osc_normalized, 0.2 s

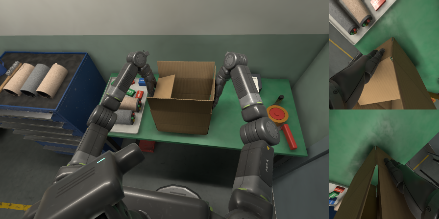R 591 -105 219, -9 89 -44, -18 -45 -88, 30, tips 56 104 74, 27 144 96, 4 154 101, -18 145 98, -40 122 86. L 587 65 217, -8 -89 -45, 19 -46 87, 30, tips 57 -103 75, 27 -143 96, 4 -154 101, -18 -146 96, -40 -126 79. Base. Camera 32 -105 945, 51 19 -84, 17 -98 -12

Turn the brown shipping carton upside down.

[-0.002, -0.037, -0.011, 0.000, 0.000, 0.000, 0.41, 0.000, 0.000, 0.000, 0.000, 0.000, 0.000, 0.000, 0.000, 0.000, 0.000, 0.000, 0.000, 0.000, 0.000, 0.000, -0.002, 0.042, -0.011, 0.000, 0.000, 0.000, 0.44, 0.011, 0.005, -0.007, 0.000, 0.000, 0.000, 0.000, 0.000, 0.000, -0.006, 0.005, 0.006, 0.002, 0.002, 0.011, 0.000, 0.000, 0.000]
